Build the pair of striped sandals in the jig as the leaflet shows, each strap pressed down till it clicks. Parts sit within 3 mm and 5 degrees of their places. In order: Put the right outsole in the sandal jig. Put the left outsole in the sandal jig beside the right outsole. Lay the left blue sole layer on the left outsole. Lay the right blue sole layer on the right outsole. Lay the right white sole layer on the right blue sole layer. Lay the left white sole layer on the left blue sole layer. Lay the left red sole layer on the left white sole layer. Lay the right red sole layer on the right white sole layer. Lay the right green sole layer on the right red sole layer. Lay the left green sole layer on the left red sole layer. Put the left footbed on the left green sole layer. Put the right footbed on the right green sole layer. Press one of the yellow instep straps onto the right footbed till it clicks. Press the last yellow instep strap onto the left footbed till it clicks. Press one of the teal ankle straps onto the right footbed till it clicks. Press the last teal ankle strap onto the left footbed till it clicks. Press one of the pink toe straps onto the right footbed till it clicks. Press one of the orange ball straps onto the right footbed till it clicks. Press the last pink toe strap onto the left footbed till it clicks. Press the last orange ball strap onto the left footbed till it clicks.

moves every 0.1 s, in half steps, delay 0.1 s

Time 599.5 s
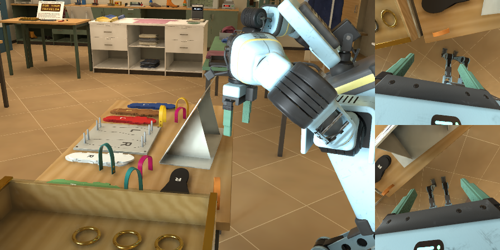C521 R561585597500600500553500585110e625546637 L538595492500600500553500585110e555549418

hold
R500494500e490512505 L500494500e506488499
R502478498e477526513 L500480500e516464500
R502462500e471524509 L502462500500500502500e522444502
R500450500502500502500e472512503 L502450500e524436501
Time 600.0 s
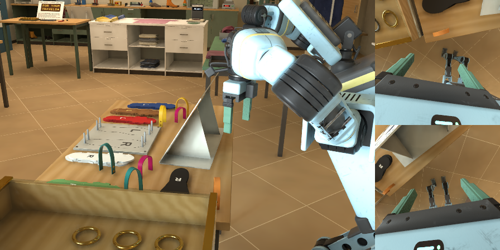C521 R561582597500600500553500585110e622549639 L538592492500600500553500585110e557545418

R500446500e475502497 L500446500e523434504
R500454500e481494494 L500454500e517440504
R500464500e487490495 L500464500e512446503
R498476500e496482496 L498474500e508448503
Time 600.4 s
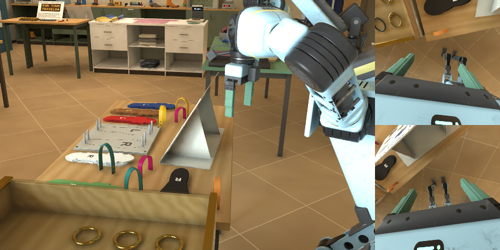C521 R561571597499600501553500585110e617550638 L538581492499600500553500585110e562532419

R498494500498500498500e500488500 L498490500500500498500e502468504
R498504500 L498502500
hold
R500496500
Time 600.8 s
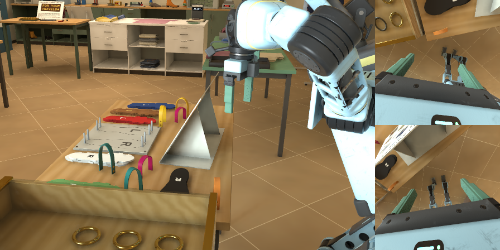C521 R560570597500600499553500585110e617548638 L538579492501600499553500585110e562524420

hold
hold
hold
B500498501
B500497501
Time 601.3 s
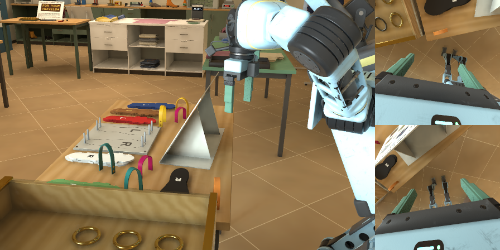C521 R561569597500600500553500585110e617548638 L538579492500600500553500585110e562525420

B500496502
B500495502
B500494503
B500493503
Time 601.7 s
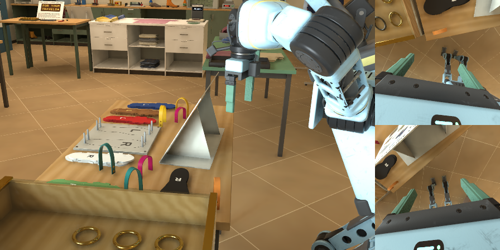C521 R561569598500600500552500585110e617548639 L539579493500600500552500585110e564525421

B500492504
B500491505
B500489505
B500488505
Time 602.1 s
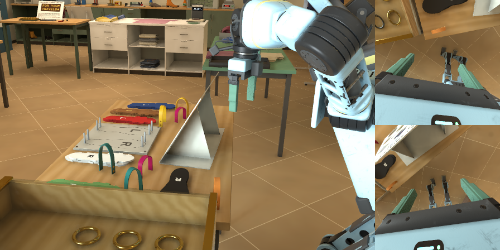C521 R562569600500600500551500586110e617548642 L541579494500600500551500586110e567525422

B500488506
B500487507
L500500500 B499485507
B499484507
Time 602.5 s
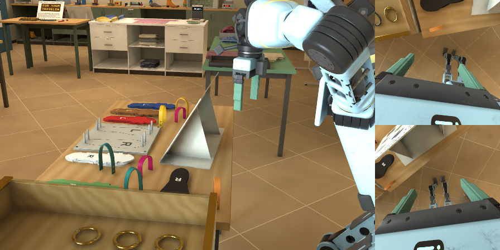C521 R563569603500600500550500587110e618548646 L544579497500600500550500587110e571525426

B500483507
B500482508
B500481509
B500480510
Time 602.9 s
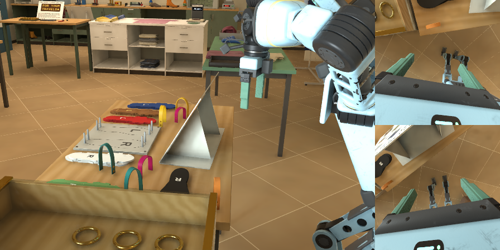C521 R565569607500600500548500588110e619548651 L549579501500600500548500588110e578525430

B500479510
B500479510
B500478510
B500476511
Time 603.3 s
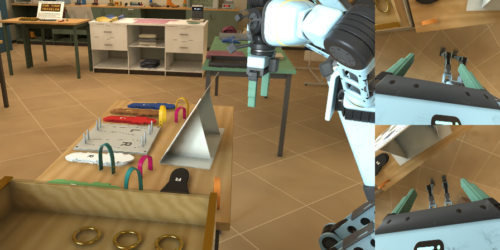C521 R568569612500600500545500589110e620548658 L554579506500600500545500589110e585525436

B500475512
B500475512
B500474512
B500473513
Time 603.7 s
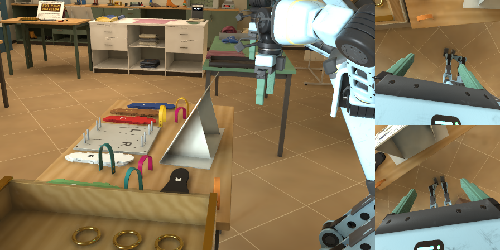C521 R570569619500600500542500591110e620548666 L560579512500600500542500591110e594525443

B500472513
B500471513
B500471514
B500470514
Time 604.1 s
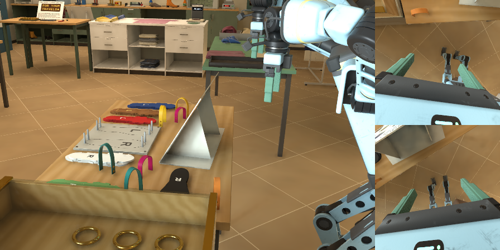C521 R572569626500600500538500592110e621548675 L567579518500600500538500592110e603525451

B500469514
B500468515
B500468516
B500467516
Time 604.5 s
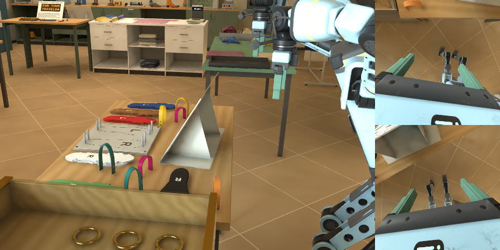C521 R574569634500600500534500594110e621548686 L574579526500600500534500594110e613525461

B500466516
B500466516
B500465516
B500464516
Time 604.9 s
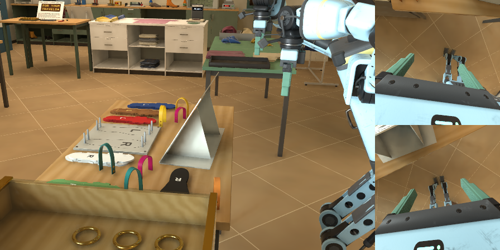C521 R576569643500600500530500596110e620548696 L581579535500600500529500596110e623525471

B500464517
B500463517
B500463518
B500462518
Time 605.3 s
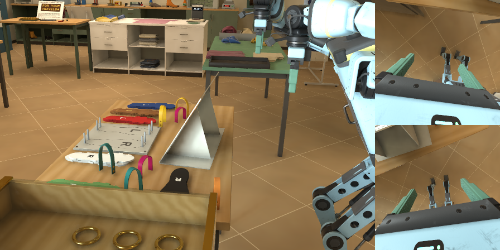C521 R578569652500600500525500597110e619548709 L589579545500600500524500597110e634525484

B500462518
B500462518
B500461518
B500460518
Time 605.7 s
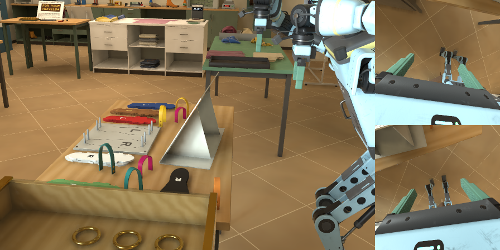C521 R580569663500600500519500598110e617548721 L596579556500600500519500598110e645525497

B500461518
B500461519
B500460519
B500459519
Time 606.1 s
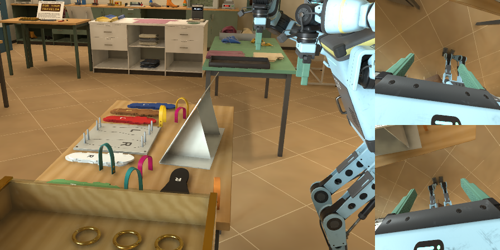C521 R580569673500600500514500599110e615548734 L603579568500600500513500599110e655525512

B500459519
B500460519
B500459519
B500459519
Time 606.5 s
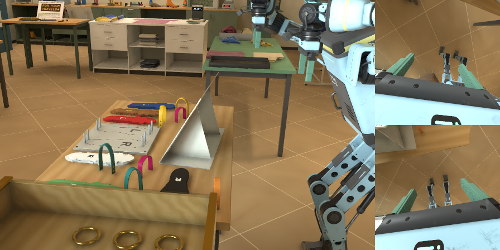C521 R581569685500600500508500600110e611548747 L609579581500600500507500600110e664525528

B500459519
B500459519
B500459519
B500459520
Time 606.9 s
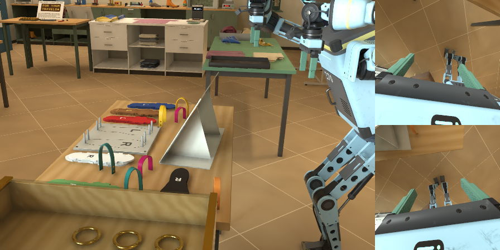C521 R580569696500600500502500600110e607548760 L615579594500600500502500600110e673525544

B500459520
B501459519
B501459519
B500459519
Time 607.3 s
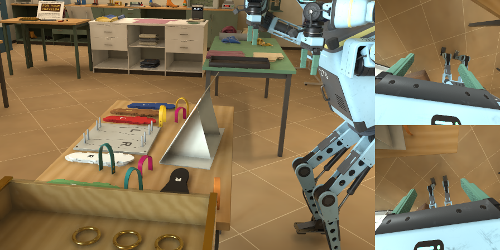C521 R579569707500600500496500600110e602548772 L619579607500600500496500600110e681525561

B500459519
B500459519
B500459519
B500460519
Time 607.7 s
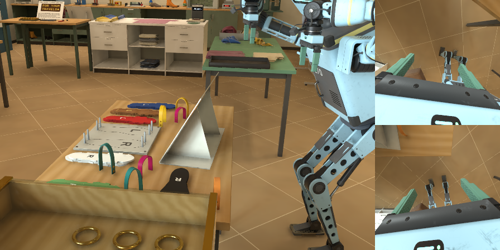C521 R577569718500600500490500599110e596548784 L623579621500600500490500599110e687525578

B500460519
B500461519
B500461518
B500461518
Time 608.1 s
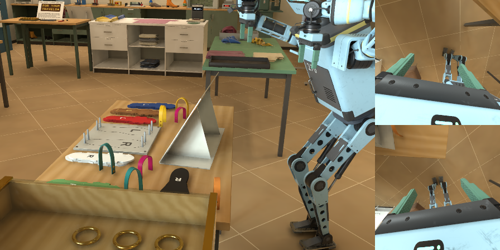C521 R575569728500600500484500599110e590548796 L627579634500600500484500599110e693525596

B500462518
B500462518
B500462518
B500463517
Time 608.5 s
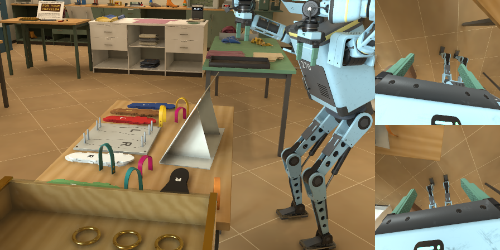C521 R572569738500600500479500598110e583548807 L629579647500600500478500598110e697525613

B500464517
B500464517
B500464517
B500465516
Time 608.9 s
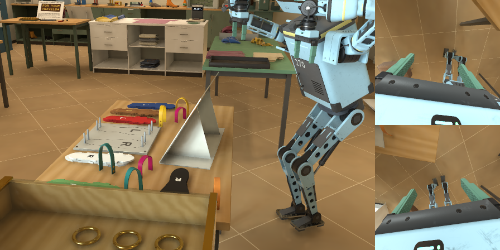C521 R569569748500600500474500596110e577548817 L630579660500600500473500596110e700525629

B500466516
B500466516
B500467516
B500468515
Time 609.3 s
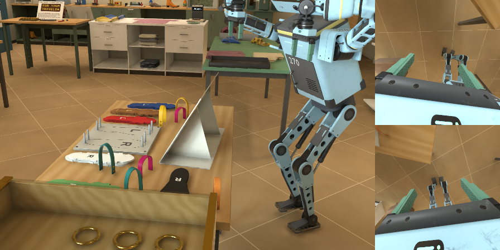C521 R565569757500600500469500595110e570548826 L631579672500600500469500595110e703525644

B500468514
B500469514
B500470514
B500471514
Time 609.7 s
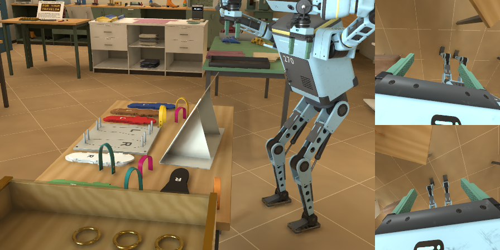C521 R561569765500600500465500594110e563548834 L631579683500600500464500593110e704525659

B500471514
B500472513
B500473513
B500474512
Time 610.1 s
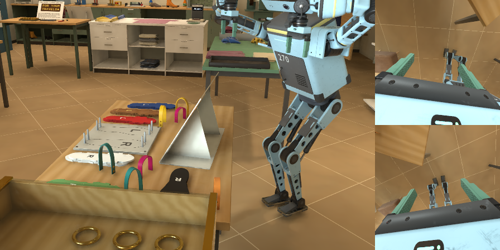C521 R558569772500600500461500592110e556548841 L631579693500600500460500592110e704525672

B500475512
B500476511
B500476511
B500477511
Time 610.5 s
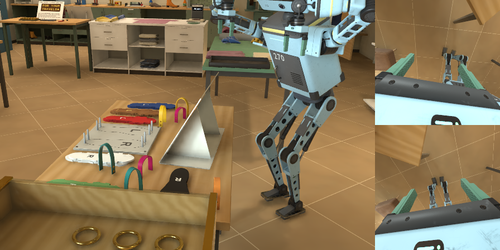C521 R554569777500600500457500590110e550548847 L630579701500600500457500590110e705525683

B500478510
B500479510
B499480509
B499482509
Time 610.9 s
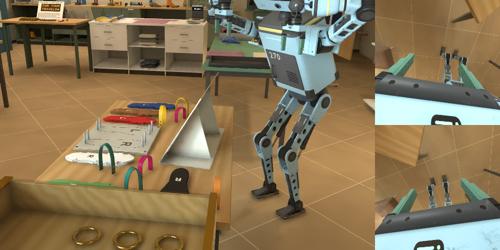C521 R551569783500600500454500589110e545548852 L629579709500600500454500589110e704525693

B500483508
B500483508
B500484507
B500485507
